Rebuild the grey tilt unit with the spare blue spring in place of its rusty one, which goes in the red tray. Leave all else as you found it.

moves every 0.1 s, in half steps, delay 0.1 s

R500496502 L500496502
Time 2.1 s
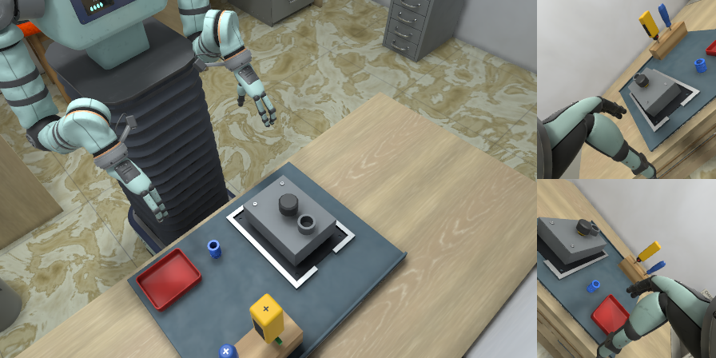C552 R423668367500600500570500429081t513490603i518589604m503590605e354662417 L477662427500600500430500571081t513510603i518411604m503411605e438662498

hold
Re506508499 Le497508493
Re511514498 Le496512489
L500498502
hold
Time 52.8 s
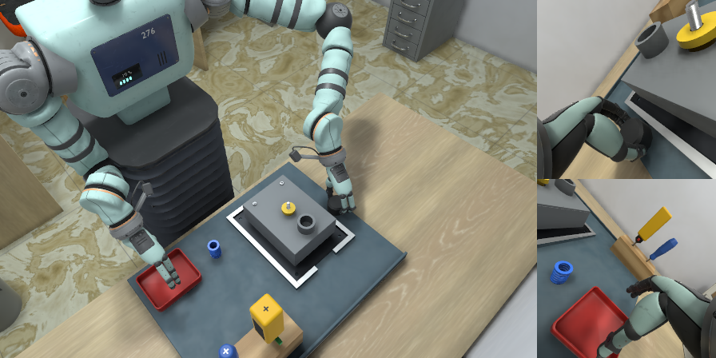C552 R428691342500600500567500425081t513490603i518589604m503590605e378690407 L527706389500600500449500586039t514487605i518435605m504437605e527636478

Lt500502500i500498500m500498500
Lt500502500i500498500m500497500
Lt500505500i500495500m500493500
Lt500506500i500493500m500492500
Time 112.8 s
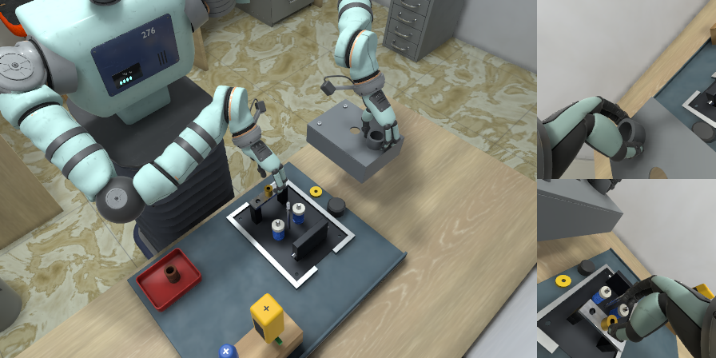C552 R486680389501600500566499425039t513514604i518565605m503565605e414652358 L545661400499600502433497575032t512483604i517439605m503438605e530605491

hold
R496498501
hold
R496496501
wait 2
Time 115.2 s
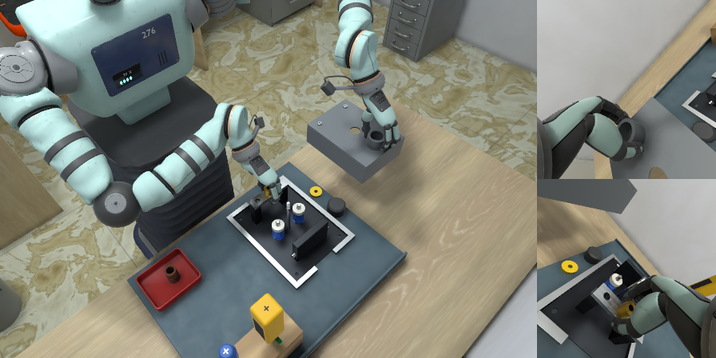C552 R485692389500600500566500424021t513522604i517556605m503556605e411657359 L545661400499600502433497575032t512483604i517439605m503438605e530605491

R501446496e514476491
R507446487m500494498
R520458476
R530474466500498500500
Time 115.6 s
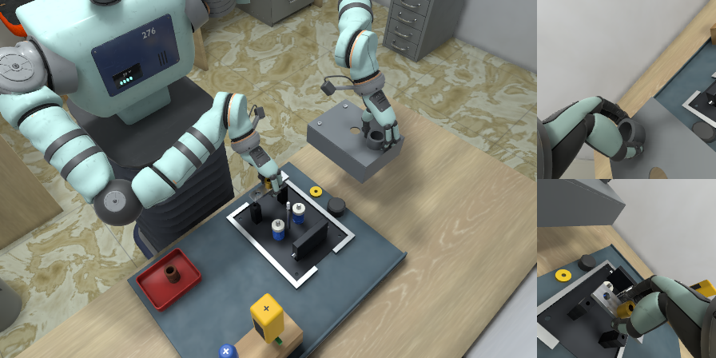C552 R486683387500600500566500424021t513522604i518556605m503556605e414653358 L545661400499600502433497575032t512483604i517439605m503438605e530605491

R533486460
R531492460
R523494470
R514496481
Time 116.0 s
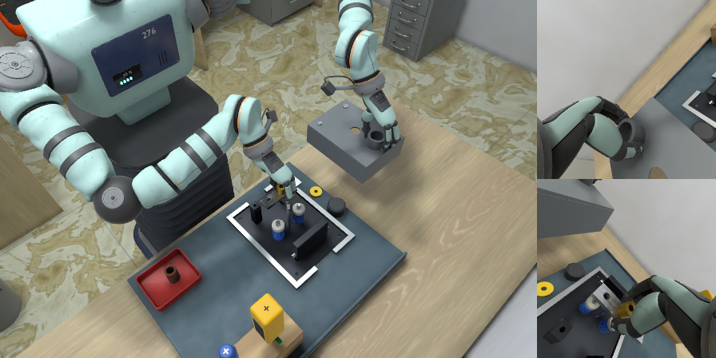C552 R493680379500600500566500425021t513522604i518556605m503556605e416648356 L545661400499600502433497575032t512483604i517439605m503438605e530605491

R506496489
R501496494
hold
hold
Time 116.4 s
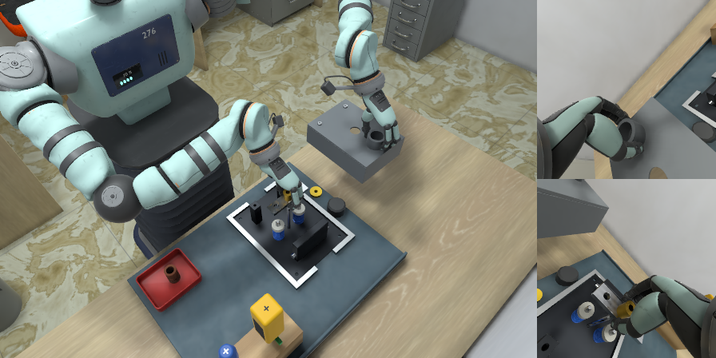C552 R496680376500600500566500425021t513522604i518556605m503556605e416647356 L545661400499600502433497575032t512483604i517439605m503438605e530605491

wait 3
R498494500
hold
hold
R496496501
hold
hold
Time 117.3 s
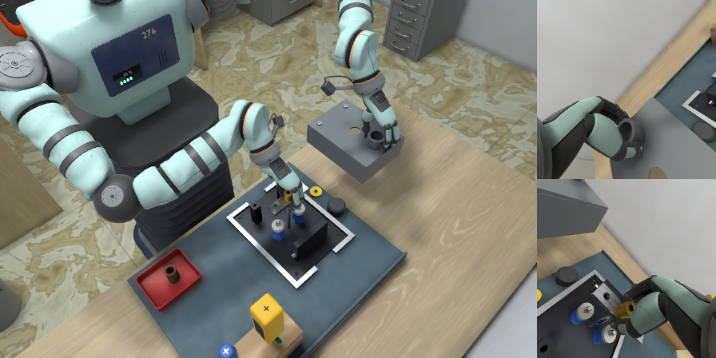C552 R496680376500600500566500425021t513522604i518556605m503556605e416647356 L545661400499600502433497575032t512483604i517439605m503438605e530605491

hold
R496498499500498500500
R496502499500498502500
R496504499
R496506501
R496506501502498500500
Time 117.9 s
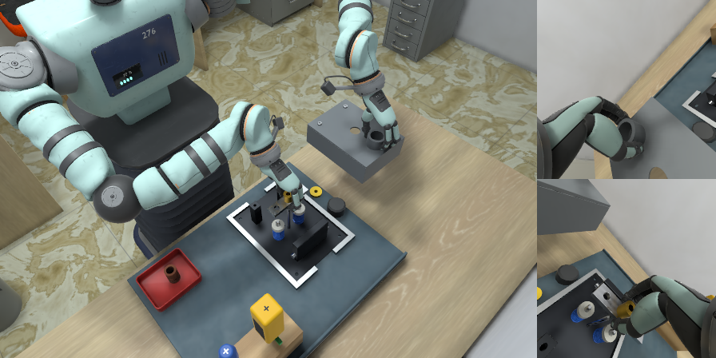C552 R496681376499600500567501426021t513522604i518556605m503556605e416647356 L545661400499600502433497575032t512483604i517439605m503438605e530605491

R496506501
R496506499500500500500
R498508500
R498508502
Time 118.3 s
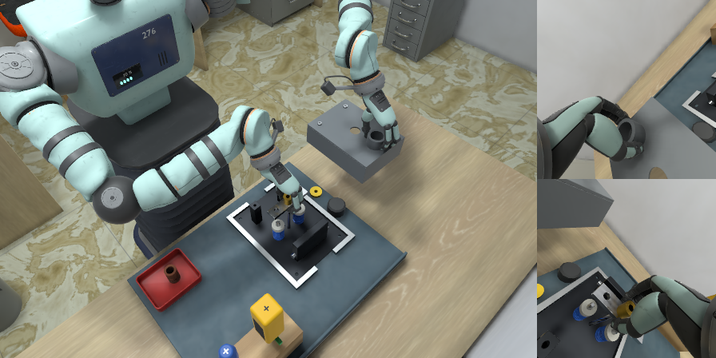C552 R496683376499600500567501426021t513522604i518556605m503556605e415648356 L545661400499600502433497575032t512483604i517439605m503438605e530605491

R496506501
R496506499
R498506500
R498506502t500515496m501494498
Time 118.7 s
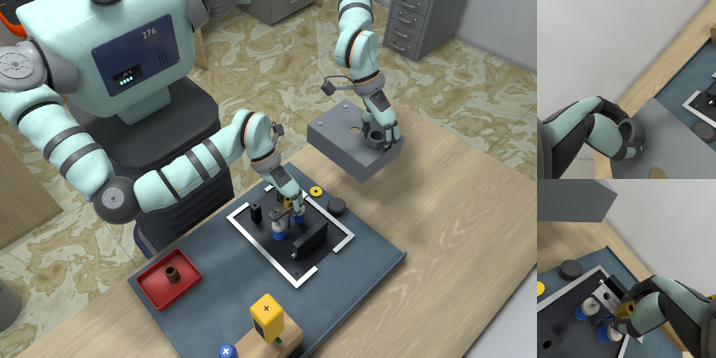C552 R496686376498600500567501426021t513522604i518556605m503556605e415649356 L545661400499600502433497575032t512483604i517439605m503438605e530605491

R496506501
R496506501
R496506499
R496506499
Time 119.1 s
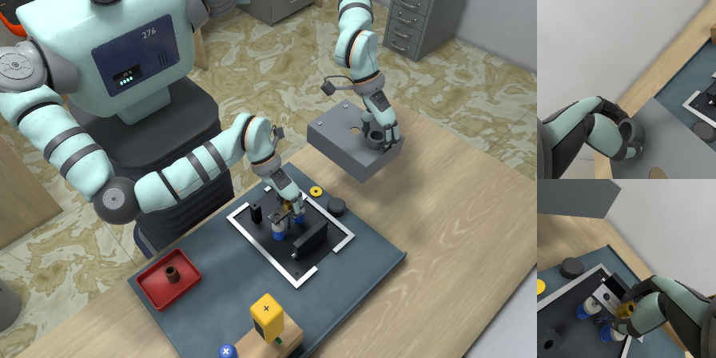C552 R496688376499600500567501426021t512522604i518555605m504556605e415650356 L545661400499600502433497575032t512483604i517439605m503438605e530605491

R498506502
R498508502
R496508499
R496506499
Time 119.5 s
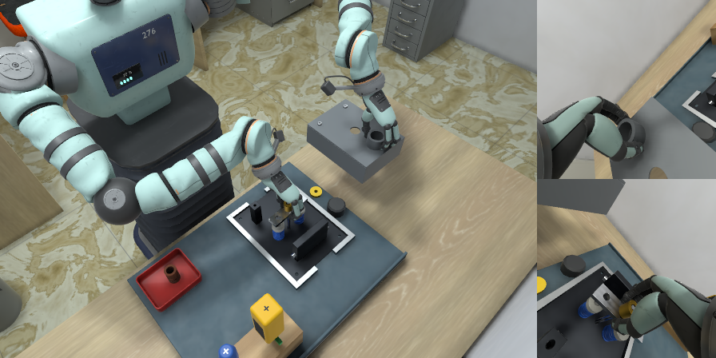C552 R496691376498600500567501426021t512522604i518555605m504556605e414651357 L545661400499600502433497575032t512483604i517439605m503438605e530605491

R498506502
R498506502
R496508501t501510498i499494499m500496499
R496508501t500502500i500499500m500499500
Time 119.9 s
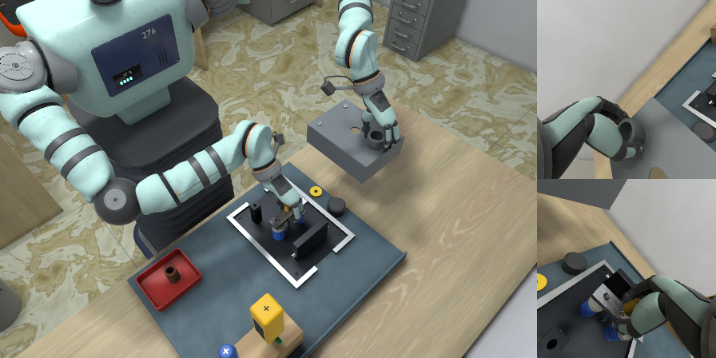C552 R496693376498600501567501426021t512522604i518555605m504556605e414652357 L545661400499600502433497575032t512483604i517439605m503438605e530605491

R498506502t500499500i500501500m500501500
R498506502t500499500i500501500m500502500
R496504499t500498500i500502500m500502500
Rt500498500i500502500m500503500
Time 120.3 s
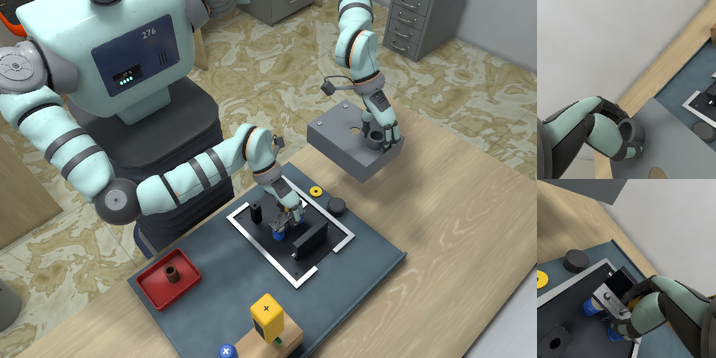C552 R496696376499600500567501426025t512520605i518557605m504557606e414653358 L545661400499600502433497575032t512483604i517439605m503438605e530605491

Rt500493500i500508500m500507500
Ri500507500m500507500
hold
hold
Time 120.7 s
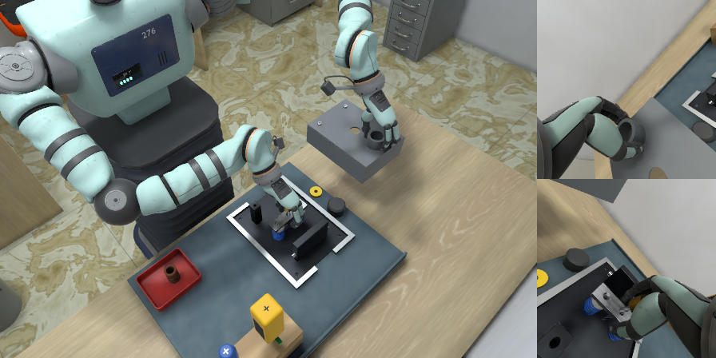C552 R496696376499600500567501426036t512515605i518563605m504563606e414653358 L545661400499600502433497575032t512483604i517439605m503438605e530605491

R498480502t500503500i500499500m500498499e507488497
R499464504t501505500m500498499e507484495
R499458504498502498500t501509499i500496500m500497499e507486497
R497460503t500504500i500496500m500495500e507488497
